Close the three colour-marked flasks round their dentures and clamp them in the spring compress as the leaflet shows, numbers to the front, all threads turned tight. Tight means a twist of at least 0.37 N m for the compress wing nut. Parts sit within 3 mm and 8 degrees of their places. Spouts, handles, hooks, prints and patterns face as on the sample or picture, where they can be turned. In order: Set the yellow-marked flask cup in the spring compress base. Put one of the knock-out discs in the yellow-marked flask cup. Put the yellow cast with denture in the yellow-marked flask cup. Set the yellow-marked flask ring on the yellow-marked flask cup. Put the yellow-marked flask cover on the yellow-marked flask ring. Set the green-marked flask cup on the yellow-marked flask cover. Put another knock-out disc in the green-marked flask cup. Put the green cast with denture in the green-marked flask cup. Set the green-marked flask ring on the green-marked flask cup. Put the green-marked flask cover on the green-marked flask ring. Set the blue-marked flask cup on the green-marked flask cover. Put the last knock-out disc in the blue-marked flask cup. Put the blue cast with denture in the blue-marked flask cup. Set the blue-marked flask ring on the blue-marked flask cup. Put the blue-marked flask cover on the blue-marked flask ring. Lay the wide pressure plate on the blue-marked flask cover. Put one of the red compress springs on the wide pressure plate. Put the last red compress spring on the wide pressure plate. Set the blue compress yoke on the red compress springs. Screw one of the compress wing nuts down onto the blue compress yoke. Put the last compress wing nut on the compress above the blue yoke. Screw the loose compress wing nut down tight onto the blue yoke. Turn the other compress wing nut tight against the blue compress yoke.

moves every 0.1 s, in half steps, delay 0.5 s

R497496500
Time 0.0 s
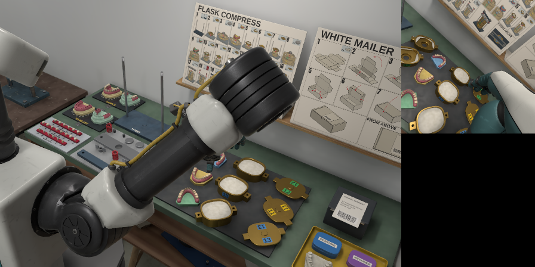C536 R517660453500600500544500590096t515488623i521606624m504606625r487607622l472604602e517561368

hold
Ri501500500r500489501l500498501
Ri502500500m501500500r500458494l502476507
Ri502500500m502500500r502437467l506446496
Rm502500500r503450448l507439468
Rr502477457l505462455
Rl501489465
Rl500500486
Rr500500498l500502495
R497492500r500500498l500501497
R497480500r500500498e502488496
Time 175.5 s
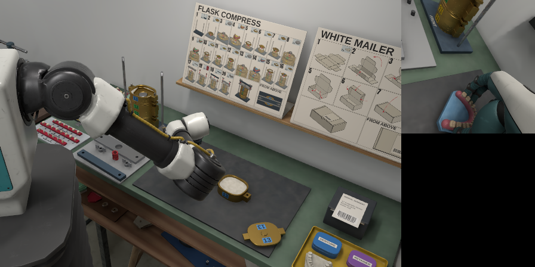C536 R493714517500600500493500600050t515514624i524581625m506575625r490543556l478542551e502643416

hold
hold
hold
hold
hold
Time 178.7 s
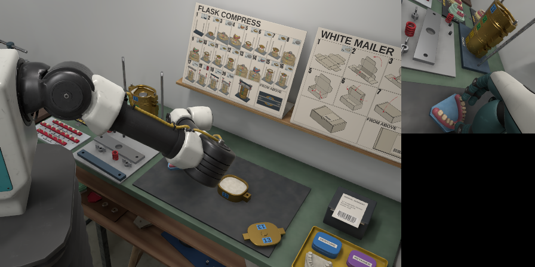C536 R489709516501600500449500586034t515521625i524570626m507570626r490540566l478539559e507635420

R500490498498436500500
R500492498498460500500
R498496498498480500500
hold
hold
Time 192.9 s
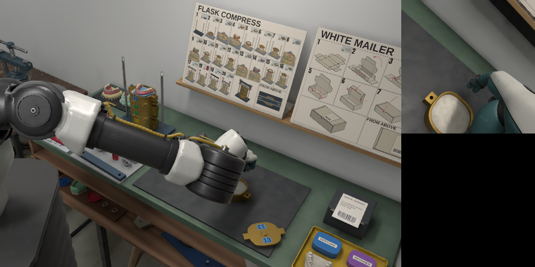C536 R535705484500600500547500588095t515492624i524602625m507602625r490540566l479539560e508620391

R498500500t500499500i500495500m500495500
Rt500499500i500499500m500495500
Rm500495500
Rm500495500
Rt500502500i500498500m500499500
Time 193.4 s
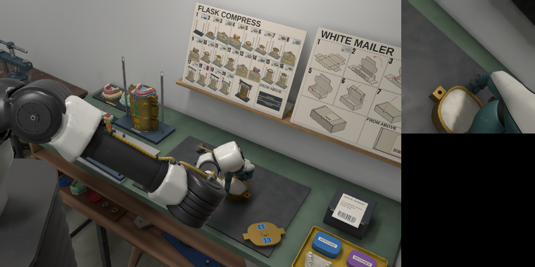C536 R534716484500600500547500588086t515496624i524596625m507598625r490540566l479539560e499637391

Rt500520502i499490501m500492500r500500499l500501499
Rt501538500i499481501m499483498r500500497l501500497
R498486500t502550495i498475500m499476496l501500497
R496470503r500500497l501500497
R484450513i499474499m500475496r500500497l501500497
R460436528t503547494i499474499
R434428545500498500500r500500497l500500498
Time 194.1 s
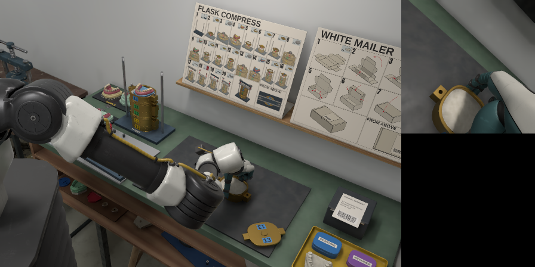C536 R534716485500600500547500588081t515497624i524594625m507592625r490540566l479539560e499638391

R412430558500496500500
R401434568r500501497l500501498
R396438573500496500500
R396438573
R394438573500496500500r499501498l500501499
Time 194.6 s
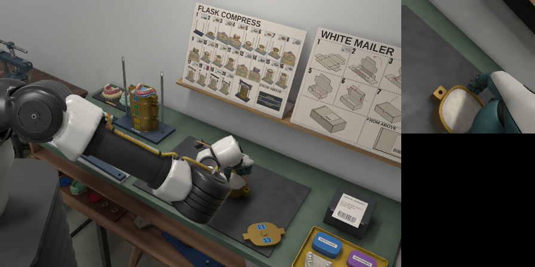C536 R532710486500600500547500588078t515499625i524593626m506591625r491540561l480539555e503632391

R396440571
R394440573500496500500
R394440573r500501499l500501499
R394438573500496500500
R396438573
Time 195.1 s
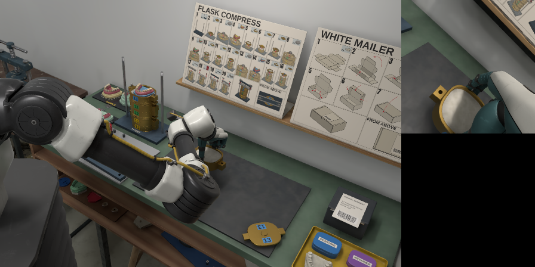C536 R510696502500600500545500589078t515499625i524593626m507591625r491541558l479540552e496642398

R398438570500496500500
R398438572
R398438574500496500500
R403442582
R411450591502498500500
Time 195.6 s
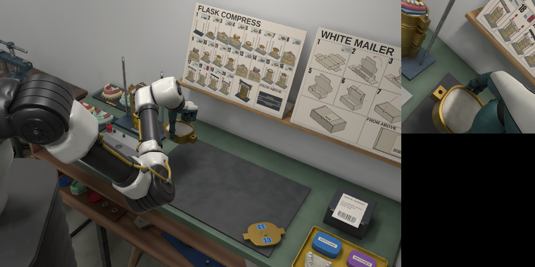C536 R486683519500600500543500590078t515499625i524593625m507591625r490542556l478542551e471659420

R422464601
R436476611
R456488610
R477498599
R495504586
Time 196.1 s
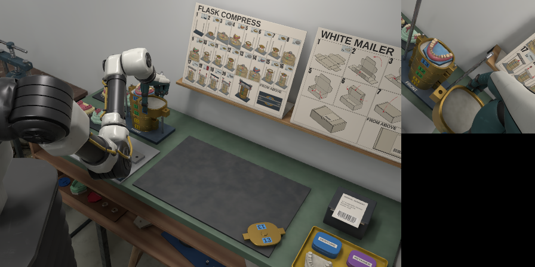C536 R462670537500600499541501591078t515499625i524593626m507591625r490542556l478542551e444657443

R506510568
R516514550
R514512526
R509504509
hold
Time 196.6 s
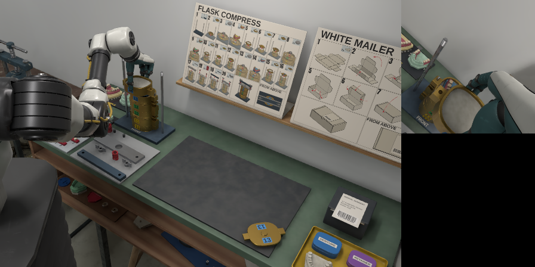C536 R449667562500600499540501592078t515499625i524593625m507591625r490542556l478542551e430639462

Rt504547494r500501500
hold
hold
hold
R501492494
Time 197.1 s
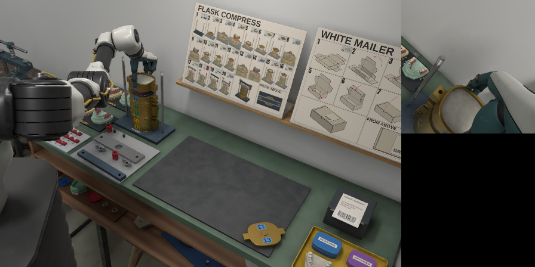C536 R451670573500600500540500592078t515499625i524593626m507591625r490542556l478542551e430624470

hold
hold
hold
hold
R497498494
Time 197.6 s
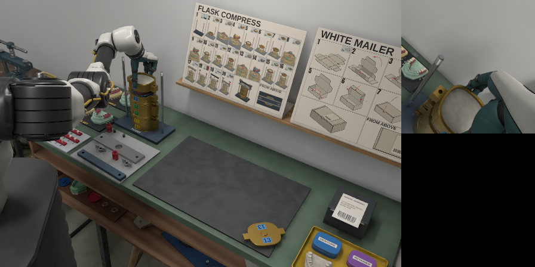C536 R451670573500600500540500591078t516499625i524593625m507591625r490543556l478542551e430624470

R497502494
R497504492
R497504494
R497504494
R499506496
R499504496
R499504496
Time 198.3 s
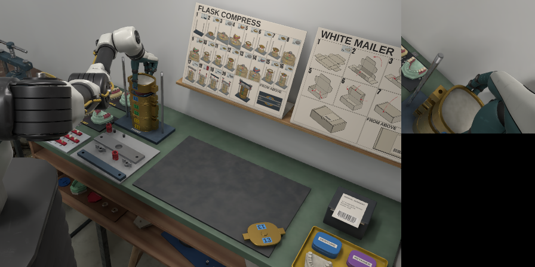C536 R452671572500600500541500591078t516499625i524593625m507591625r490543556l478542551e431626470

R497502496
R497504496
R497504496
hold
hold
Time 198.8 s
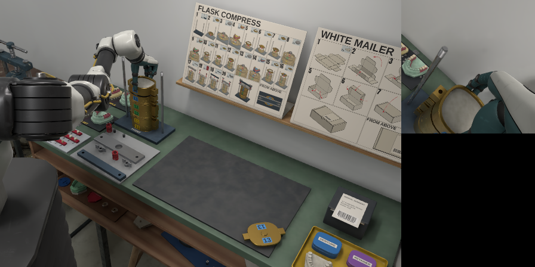C536 R452674572500600500540500591078t516499625i524593625m507591625r490543556l478542551e431626470

R497496496t501540497i498478500m499479497
Rt500517501i499491501m500491500
Rt500499500i500501500m500501500
Rt500497500i500503500m500503500
Rt500496500i500504500m500504500
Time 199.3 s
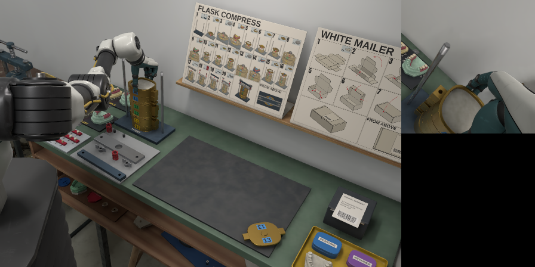C536 R452675572500600500540500591078t516499625i524593625m507591625r490543556l478542551e430626470

Rt500495499i500507500m500510500r500498503l500499503
Rt500495499i500505500m500508500r500497504
Rt499499500m500504500r500498506l501498506
hold
R499484494l500500503
R497464490r500500502l500500502
R494450477500504500500r500500502l500500502
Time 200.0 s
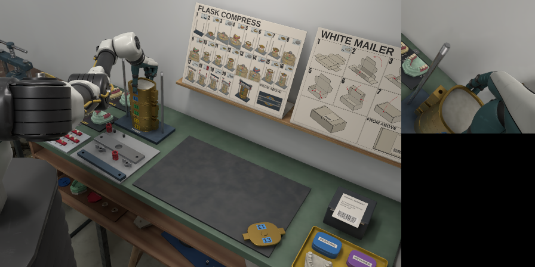C536 R452675572500600500541500591090t516493625i524599626m507597626r490543557l478541551e430626470

R487452455500510500500r500500502
R484462434500516500500t500502500i500498500m500498500r500500502
R489474413500526500500t500507502i500496501m500497500
R502484392498534500500t500501500i500499500m500499500
R520498382498540500500t500509502i500496501m500496500
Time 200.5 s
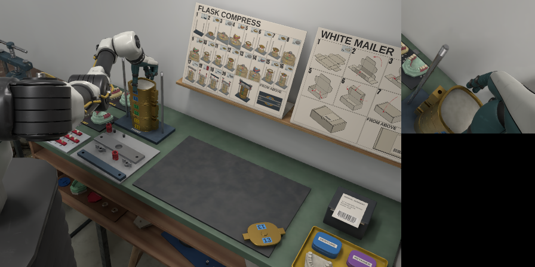C536 R452673572500600500541500591094t515492624i524602625m507602626r490541563l478540557e431627469

R532506382498542500500t500498499i500500499m500500499
R545514386498544500500t500506501i500497501m500496500r500500499
R556518392498546498500t500495498i500502499m500502499r500500501
R565524399498546498500m500502500
R573528406498546498500r500500501
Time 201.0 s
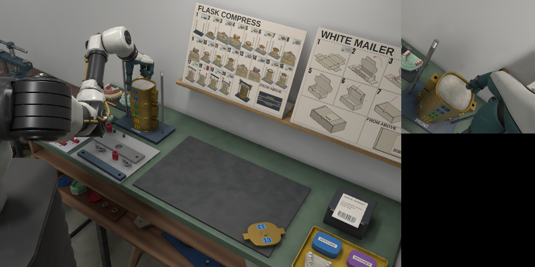C536 R450666556500600501554499584087t515497625i524599626m507599626r490540566l479540559e428642459

R579532411498544500500
R584534416500544500500t500499500
R587536420500542500500
R587536420500542498500
R587534422498542498500
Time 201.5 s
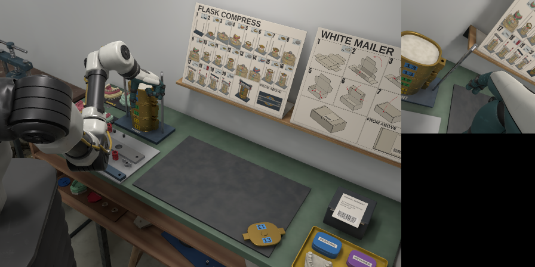C536 R461669531500600500580500560087t515497625i524598626m506599625r490540566l479540559e433657444

R585534422498542498500
R585534424500542500500
R585536422500542500500
R585534422500544500500
R583532422498546500500
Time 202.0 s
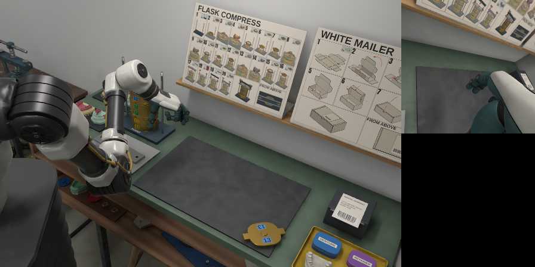C536 R480678511500600500596500529090t515494624i524599625m507600625r490540566l479540559e449663431

R581530423500546498500
R581530421500548498500
R579528421500548498500
R579526421500550500500
R577524423500550500500
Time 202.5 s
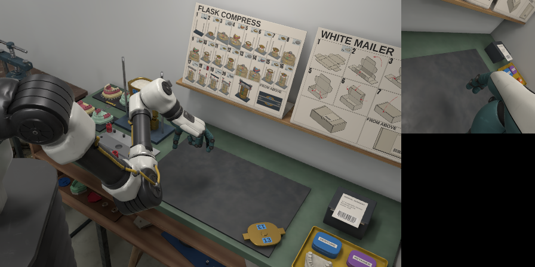C536 R501687493500600500600500495090t515494624i524599625m507600625r490540566l479540559e469661417

R575522422500552500500
R571518424500554500500
R571516422500556500500
R569514423498558500500
R569514421498558500500
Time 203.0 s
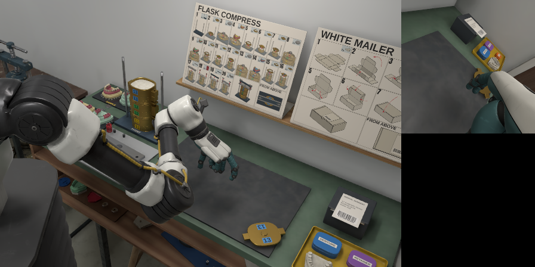C536 R520695475500600500591500458090t515494624i524599625m507600625r490540566l479540559e486651405

R567514421500558500500
R565514423500556498500
R556510433500550498500
R544506445500540500500
R525502466500524500500
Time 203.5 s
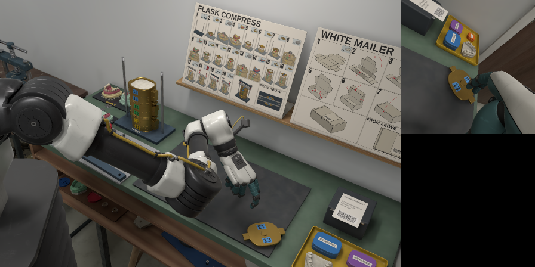C536 R538701457500600500564500423090t515494624i524599625m507600625r490540566l479540559e499637399

R510498484
hold
hold
hold
hold
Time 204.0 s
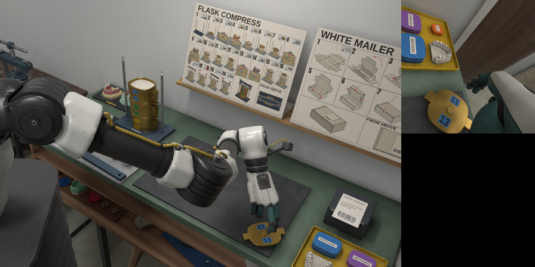C536 R553704441500600500526500403090t515494624i524599625m507600625r490540566l479540559e504630400

R494496501
hold
hold
hold
R496516501
R496536501
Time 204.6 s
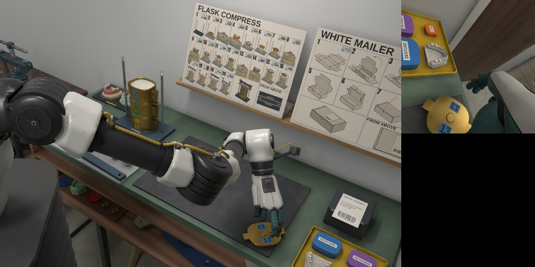C536 R555705439500600500522500402090t515494624i524599625m507600625r490540566l479540559e504630400

R496558501
R496560501
R496552501
R496536501
R496518499
R495506497t500506500i500494500m500495500
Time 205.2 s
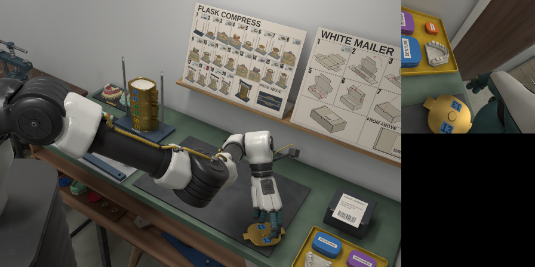C536 R554708439500600500522500402090t515494624i524599625m507600625r490540566l479540559e501634402

hold
R498498498t500505500i500495500m500495500
Rt500501500i500501500m500495500
Rt500511501i500494501r500500499
Rt501523501i499488501m500491500r500500497l500500498
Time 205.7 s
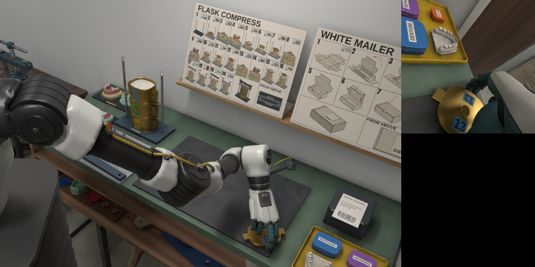C536 R554720439500600500522500402090t515494624i524599625m507600625r490540566l479540559e493643411

Rt502533499i499483501m500486499
Rm500485499r500500497l501500497
Rt502531498r500500497
Rr500500497l501501498
R496488501m499485499r500500497l500500498
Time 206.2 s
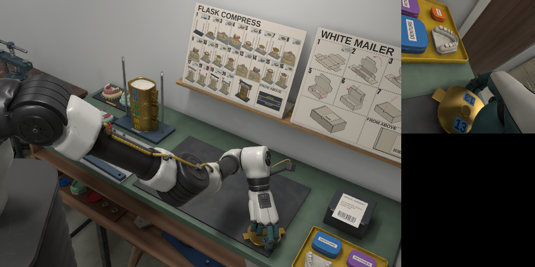C536 R554720439500600500522500402081t515499624i524595625m506595625r490540566l479540559e492644411

R493472505500496500500
R483454521500486500500r500500497l500500498
R468438541500470498500
R449432562500456500500
R438438572500448500500r499501498l500501498
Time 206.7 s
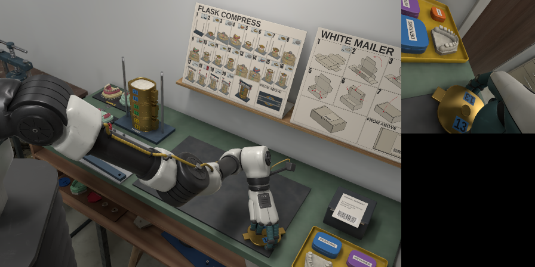C536 R554720439500600500522500402078t515501625i524594625m507595625r490540561l479540555e492644411

R437448578500444500500
R437458580500442500500
R438462582500442500500t501530498r500502499l500501499
R438462582500442500500
R436462583500442500500
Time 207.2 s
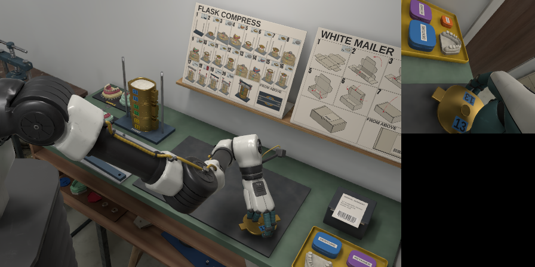C536 R549712446500600500538500407078t515502625i524595625m506595625r491540558l479540553e496641403

R437462580500442500500
R437462580500444500500
R437464580500444500500
R439464580502444500500
R441466576502446500500
